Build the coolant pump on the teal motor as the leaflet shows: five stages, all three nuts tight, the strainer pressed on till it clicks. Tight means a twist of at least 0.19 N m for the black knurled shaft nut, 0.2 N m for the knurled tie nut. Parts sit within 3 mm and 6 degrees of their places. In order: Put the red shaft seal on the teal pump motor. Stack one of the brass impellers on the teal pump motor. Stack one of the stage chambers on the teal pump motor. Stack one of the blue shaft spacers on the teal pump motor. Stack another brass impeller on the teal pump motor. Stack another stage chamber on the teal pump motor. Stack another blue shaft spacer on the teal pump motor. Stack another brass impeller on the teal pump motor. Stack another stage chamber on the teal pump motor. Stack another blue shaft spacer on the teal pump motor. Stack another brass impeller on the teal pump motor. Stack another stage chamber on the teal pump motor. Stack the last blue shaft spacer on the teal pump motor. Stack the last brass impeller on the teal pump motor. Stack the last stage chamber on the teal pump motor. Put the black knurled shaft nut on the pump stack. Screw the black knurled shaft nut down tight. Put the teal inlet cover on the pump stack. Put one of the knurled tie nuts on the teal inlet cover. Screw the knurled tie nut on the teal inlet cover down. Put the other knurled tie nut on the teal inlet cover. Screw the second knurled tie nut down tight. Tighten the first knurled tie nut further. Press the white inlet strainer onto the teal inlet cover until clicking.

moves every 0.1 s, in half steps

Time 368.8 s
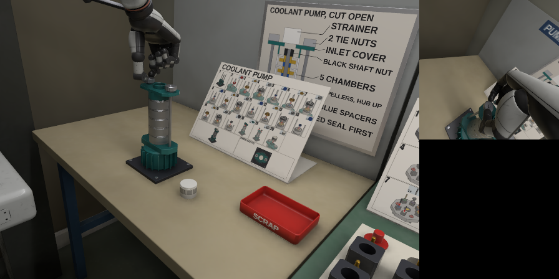C525 R463550456501600500532499595011t524541654i525586657m509561605r486557594l469555584e370460374

Ri500498500
Rt501508497i501494496m500501499r500500498l501500498
Rt501515495i502487493m500500496r500500496l501501496
R501500498500504500500t502520492i503482490m500500495r500500496
R501500498500514500500m500500495r500500496l501501496
R502502499501524498500t503521492i504481490m500500496r500500496l501501497
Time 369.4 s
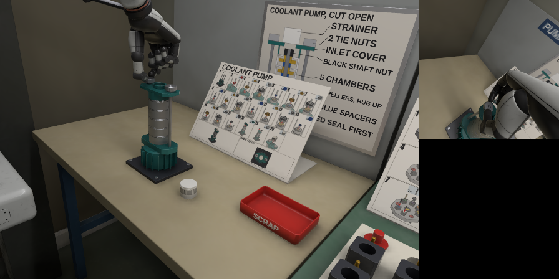C525 R463550456501600500536500593011t523542655i525586657m509562599r486557589l470556580e369460373

R503504497501536498500m500500496r500500496l501501497
R501504496500546500500t504520492i503482490m500500496r500501496l500501497
R501504498500546500500t505521492i501481490m500500496r500501496l500501497
R501504496501544498500m500500496r500501496l500501497
R501504496501542498500t509521492m500501496r499501496l500501497
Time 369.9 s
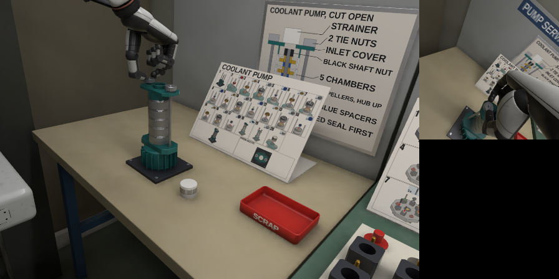C525 R463550456501600500568499573010t518543655i525586657m509562593r486558583l470558575e364461368

R501506496500542500500
R499506496500544500500t511521491i504481490m500502498r499502498
R499506496500546500500
R499508496500550500500
R499508496500554500500r500502499
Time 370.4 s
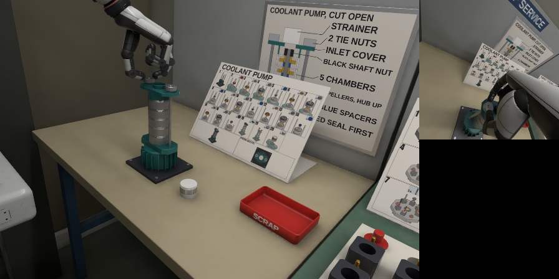C525 R463550456501600501591499541011t518543655i527586657m509564589r486560580l469559573e365461366

R499508496498558499500
R499508496498560499500
R497508495498560499500
R498508493500562500500t513521491
R499510489499550502500
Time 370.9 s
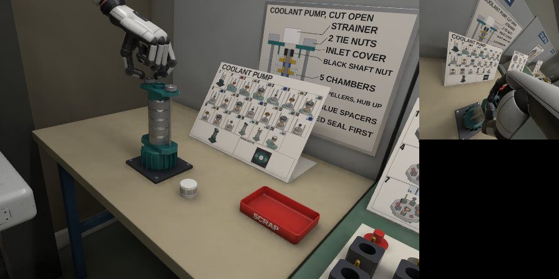C525 R463550457502600501599498490011t520543655i527585657m509564589r486561579l469559573e372460372

R497508487498526501500
R497508487498510501500
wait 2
Rt506512495i500490495
Rt501501500i500499500
Rt500499500i500501500
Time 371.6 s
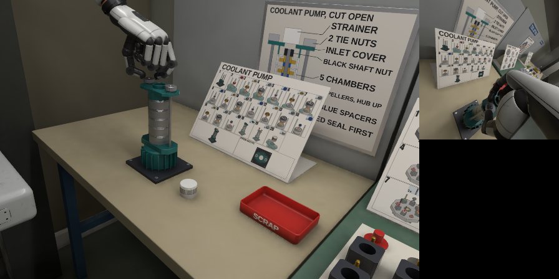C525 R463550457502600500598498480011t520542655i528585657m509564589r486561579l469559573e374460375

Rt500498500i500502500
Rt499497500i499503501
Rt500497500i500503500
Rt501495500i499507500m500499505r500499502l501498503
Rt502498499i498507499m500498510r500497509l500498505
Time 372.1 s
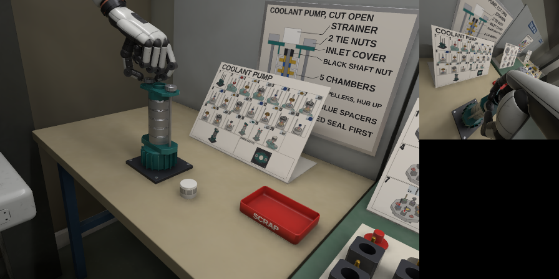C525 R463552455502600500598498478018t520538655i527591657m509564591r486561580l469558573e374460374

Rt503501499i497503499m500498511r500499507
Rt503503500m500500508r500499503l501499507
R500492500i499499500m500500505r500500503l501499506
R502478501m500500503l501499505
R504472501500496500500m500500502r500500503
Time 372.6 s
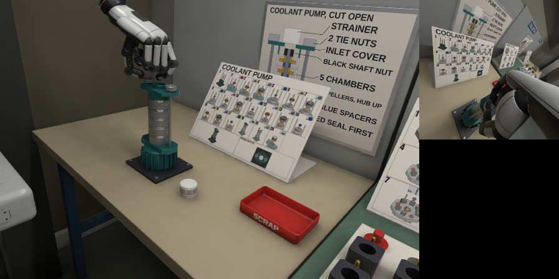C525 R463550455502600500598498478017t524540655i524594656m509562604r486558589l470556583e373460374

R507478496500484500500r500500503l500500502
R511488490500474500500m500500501r500500503
R512494485500468500500r500499502
R514496485500464500500r500499502
R515496483500462500500
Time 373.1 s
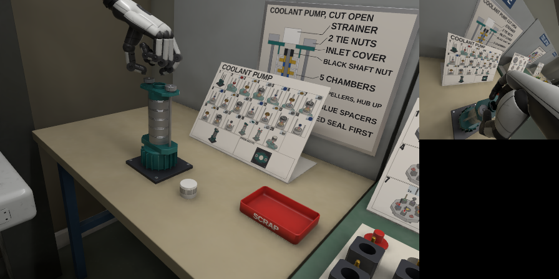C525 R466546453501600500600499502017t524540655i524594656m509562605r486557593l469556585e369460369

R515496483500462500500
R513498483502464501500
R515498483502464501500
R515498483502464499500
R515498483502464499500
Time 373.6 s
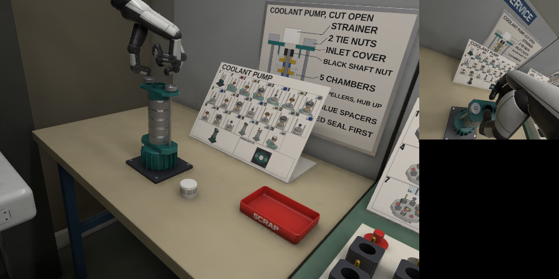C525 R470546449501600500593499537017t524540655i524594656m509562605r486557594l469556585e364461367

R515498483500464500500
R515498483500464500500
R515498483502464501500
R515498483502464501500
R515498483500464500500
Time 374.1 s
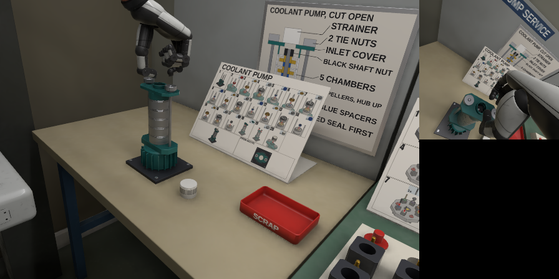C525 R474546445501600500574499567017t524540655i524594656m509562605r486557594l469556585e364460370

R515498483500462500500
R514500485502464501500
R514500485502464501500
R515500483499464502500
R514502485499466502500
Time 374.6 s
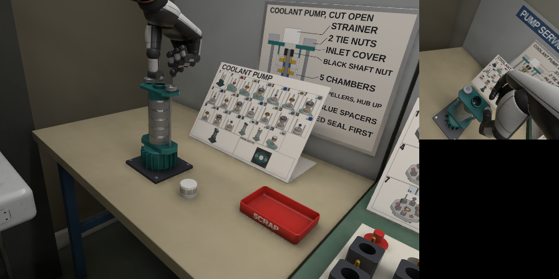C525 R478545441502600500546499589017t524540655i524594656m509562605r486557594l469556585e372460375

R511508489499472502500
R506516491500480500500
R503524495500490500500
R501524496
hold
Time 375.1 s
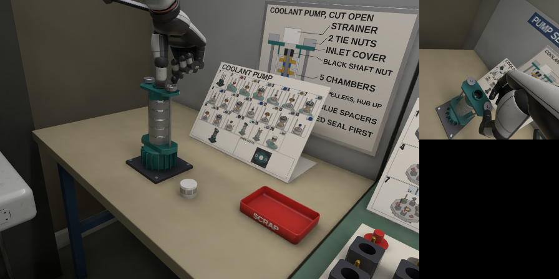C525 R480550439502600500531499595017t524540655i524594656m509562605r486557594l469556585e378460377

hold
hold
hold
Rt500502500i500498500
Rt500505500i500495500
hold
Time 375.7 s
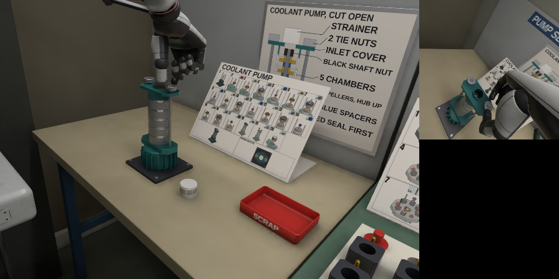C525 R480550439502600500532499595014t524542655i524592657m509562605r486557594l469556585e378460377

Ri500495500
Rt500498499i501495500
Ri501495500
Ri501495500
Rt500502500i500498499
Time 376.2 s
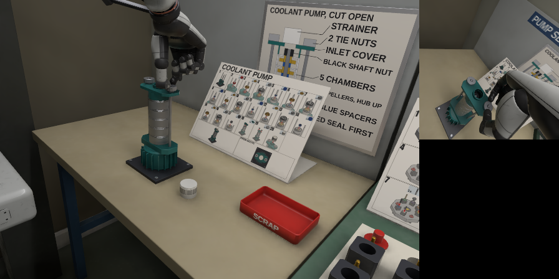C525 R480550439502600500532499595011t524541654i526585657m509562605r486557594l469556585e378460377

Rt501508498i501494497m500500498r500500498l501500498
Rt502514495i502488493m500500495r500500496l501500496
R498500499500502500500t502520492i503482490r500500496
R498500499500510500500t502519492m500500495r500500496l501501496
R499502498500522500500t503521492i504481490m500500496r500500496l501501496
